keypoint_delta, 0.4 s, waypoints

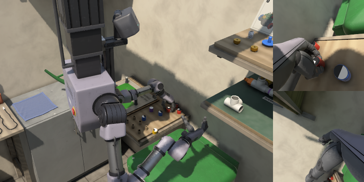R 293 1014 1225, -3 -21 98, 98 19 7, 96, tips 15 -12 123, 26 105 124, 5 106 125, -16 106 122, -40 102 103. L 222 1350 1730, 0 100 0, -99 0 12, 20, tips 14 -33 123, 22 -68 125, 5 -68 125, -12 -41 57, -27 -38 53. Base. Camera 1385, 0 57 82, 100 0 0

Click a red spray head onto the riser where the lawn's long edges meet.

L479446509514500500484500500t508456473i498527489m500525488r500499499l500499499
